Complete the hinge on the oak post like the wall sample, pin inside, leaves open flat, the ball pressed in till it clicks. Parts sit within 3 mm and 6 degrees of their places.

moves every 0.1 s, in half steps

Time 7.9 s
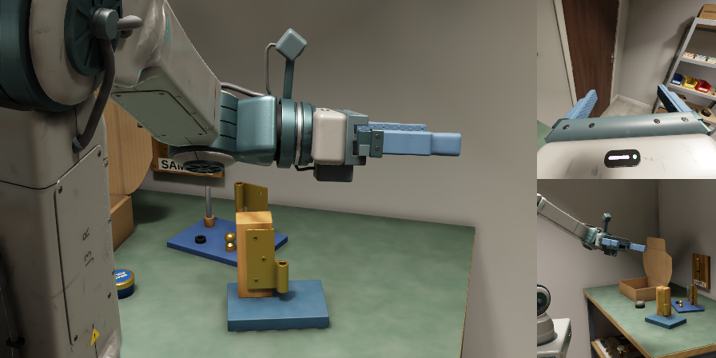C522 R544564431600507506508475403110e469518352

hold
B503500506
B512500521
R500500502 B523501541
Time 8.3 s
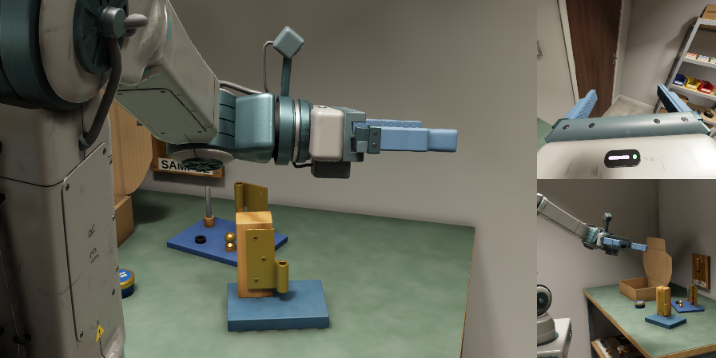C522 R543564435599507509510476404110e470518353

B532502556
B534502559
R498500500 B530501550
B520501533
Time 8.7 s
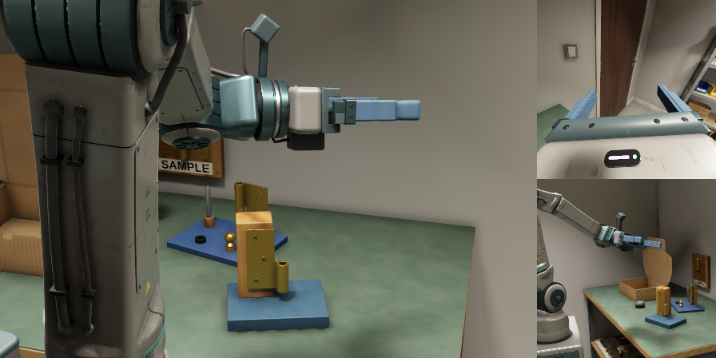C522 R537564460597507524525475406110e476518367

hold
R501498496
hold
hold
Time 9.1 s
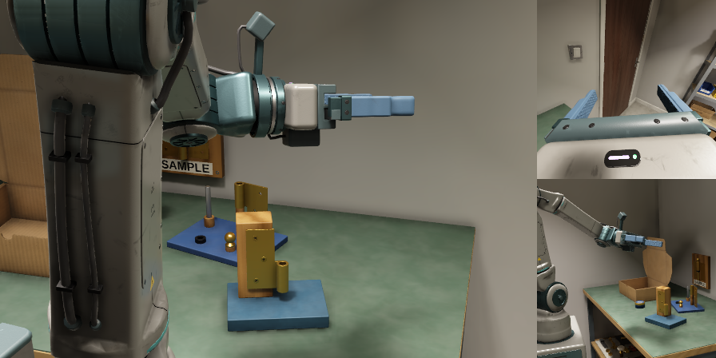C522 R536564461597507525526475407110e477518369

hold
hold
hold
R501500504
R499502515500496502500
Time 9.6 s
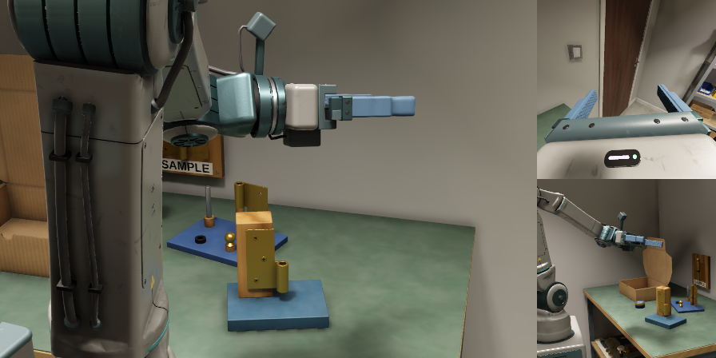C522 R536564461597507525526475407110e477517369

R498506533501492504500
R497510556499488506500
R494514578498484511500
R489518599499478513500
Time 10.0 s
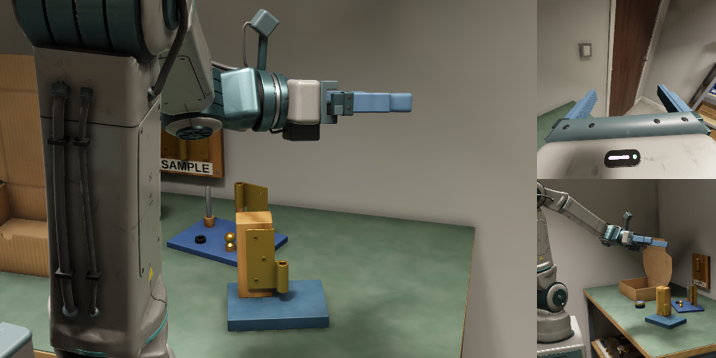C522 R536566471594511532534476409110e475516376

R485522615499472515500
R479528633497468515500
R471534645496464517500
R461540654496462519500
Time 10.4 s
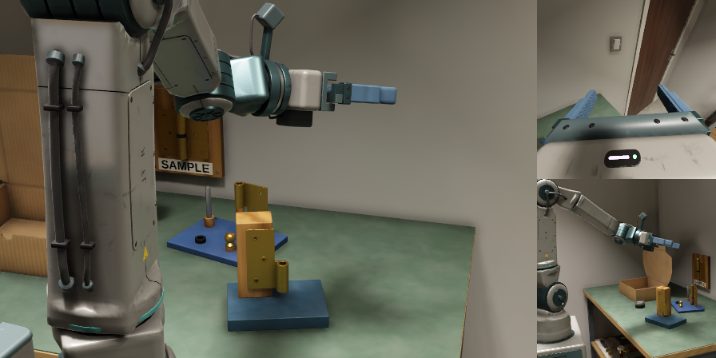C522 R532570493586520548551479417110e471516391

R452546658495458520500
R442552660493456520500e464520606
R431560657489454521500e461526608
R418566652486454520500e456534607
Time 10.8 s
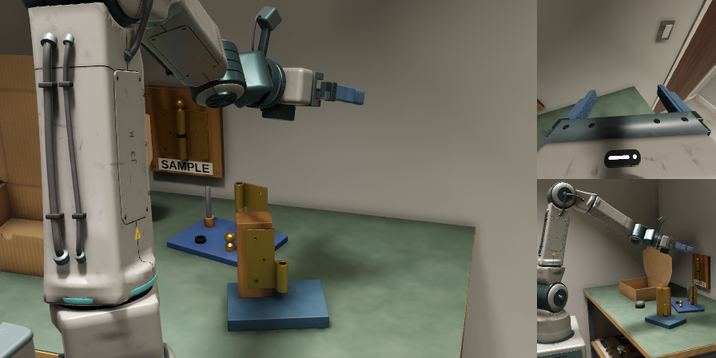C522 R522580525566533568575484435110e464519412

R412572639484454518500e460542605
R407576626480454519500e461548600
R403580608478456518500e461552594
R401582590477458516500e463556585
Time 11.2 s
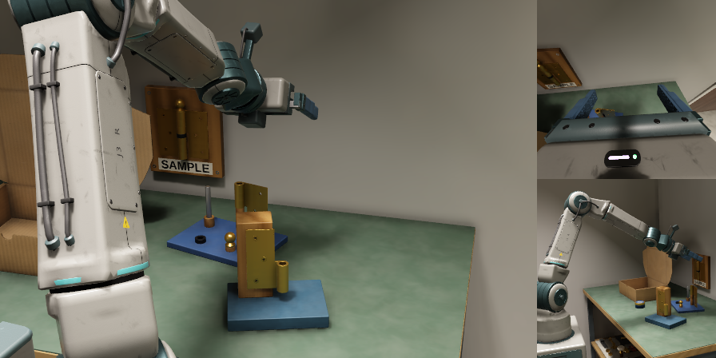C522 R502597554534551579594490467110e455529433

R404584573475460514500e468558578
R409580557475464514500e471556569
R417576541474468512500e473554560
R426570526476472510500e477550549
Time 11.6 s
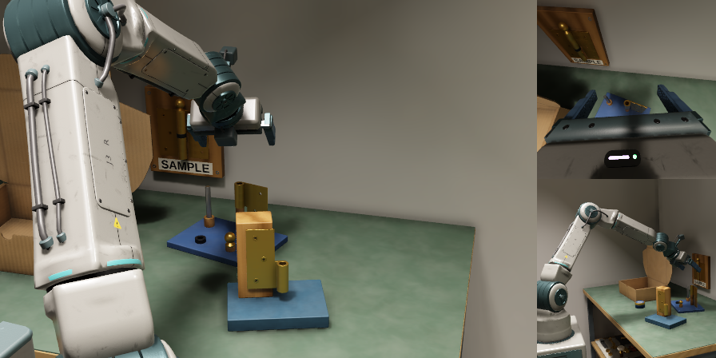C522 R484614566509567573600495492110e449540447

R438560517479476507500e481544540
R451548510483480506500e485536530
R464538505486486503500e489528523
R478524501492492502500e493518514
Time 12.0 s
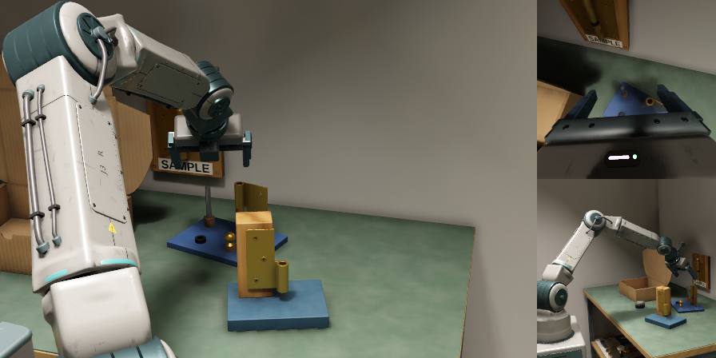C522 R473624568496577564600499507110e445548454

R490512500496496501500e498508507
Re499502502
hold
hold
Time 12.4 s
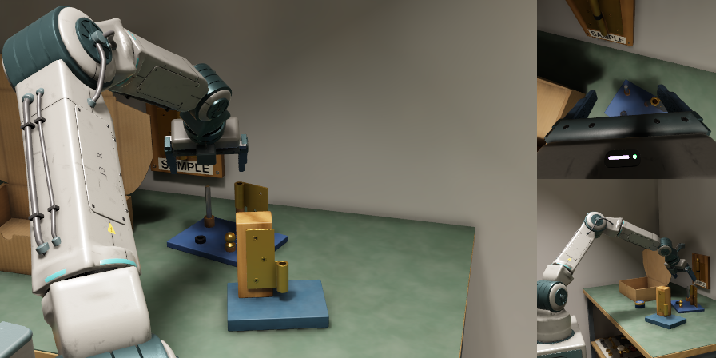C522 R472626568495578563600500509110e445549455

R500502500500500500460
R500514502500500500460
R499528506500500500460
R498536509500500500460
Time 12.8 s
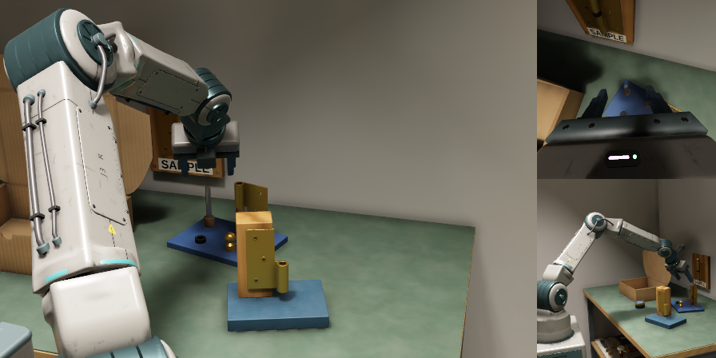C522 R472628569495578563600500509070e445550456

R498538511500500500460
R497536511500500500460
R499538513
R498534517500500500472
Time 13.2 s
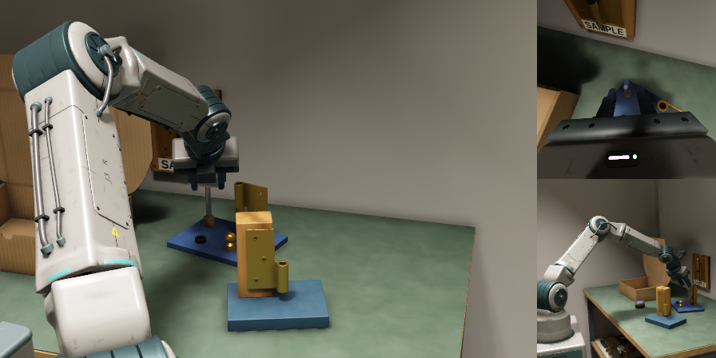C522 R472635571495578563600500509037e445554460

R498530519
R499520515
R499510506
hold
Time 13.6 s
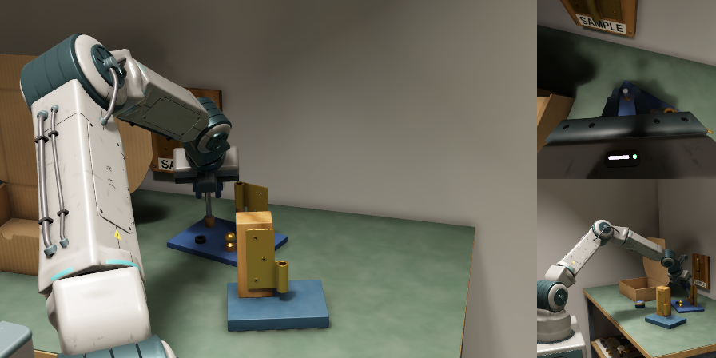C522 R471641574495578563600500509025e446558463

hold
R500500500500500500496
hold
hold
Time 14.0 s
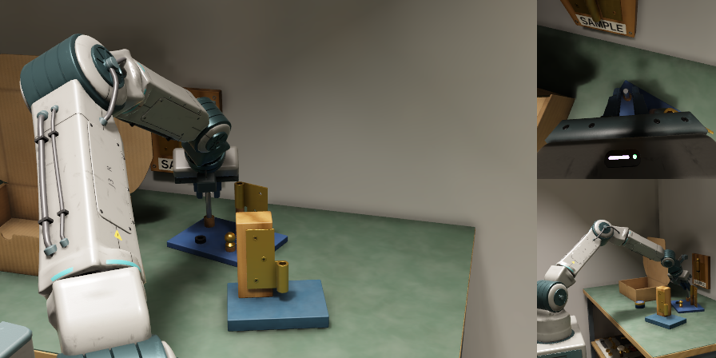C522 R471641574495578563600500508021e446558463

hold
R500500500500500500480
hold
hold
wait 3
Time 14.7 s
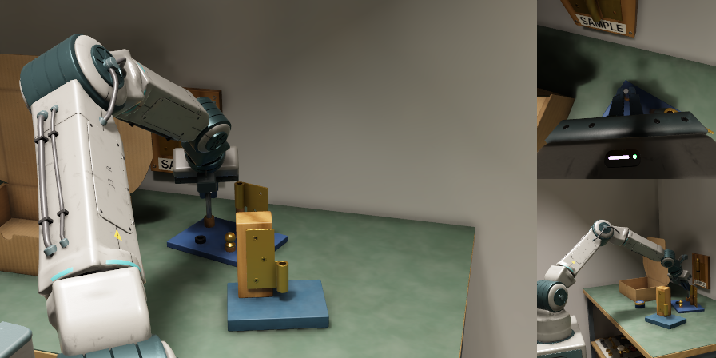C522 R471641574495578563600500508009e446558463

R500486500
R500472500
R500460500
R502458500
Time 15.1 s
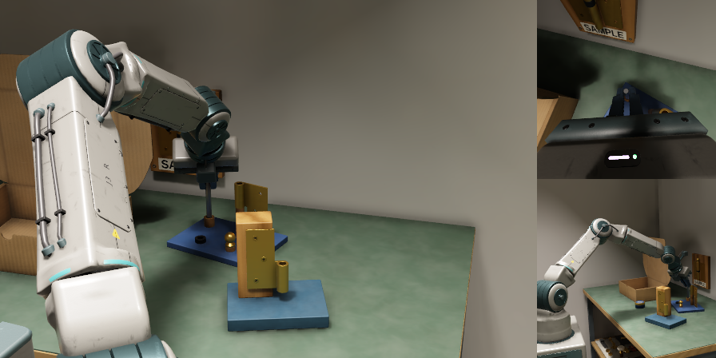C522 R471635574495578563600500509009e445557461

R506452501
R519448502500498500500
R546462501500492500500
R576482500500488500500
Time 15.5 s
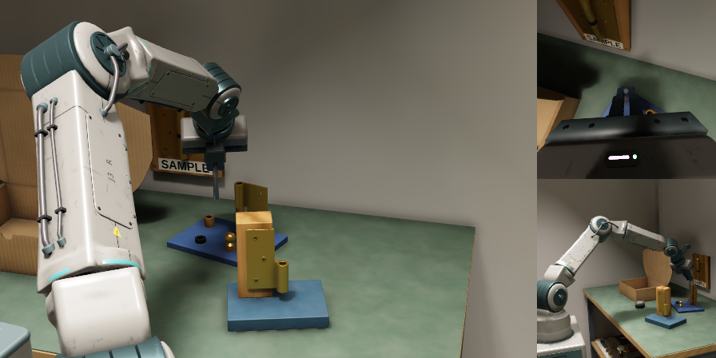C522 R475627574494578562599499511009e448554460

R599494494500482500500
R608492480500476500500
R607490459500470500500
R599488441500466500500
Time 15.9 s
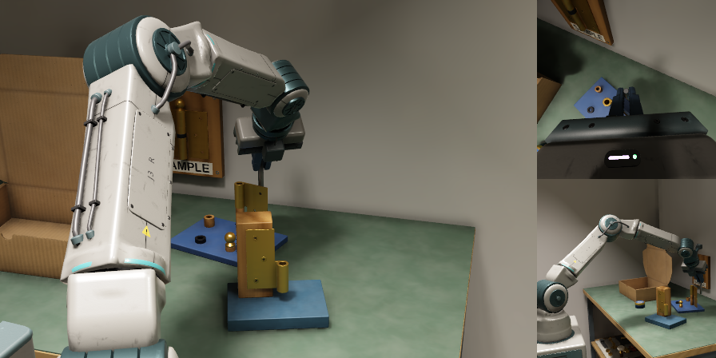C522 R498625569482578560596499529009e464553462

R580486421500462500500
R562484407498460500500
R544484395498458500500
R530484386498458500500
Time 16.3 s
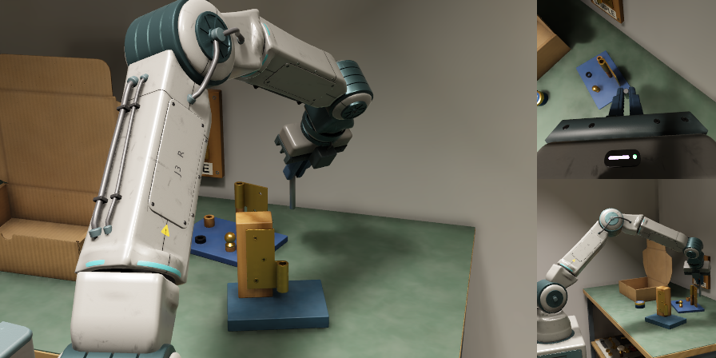C522 R510622550467578553584500554009e478547456

R516484381499458502500
R509484376498460500500e518462456
R501486376498460500500
R492486376498462500500
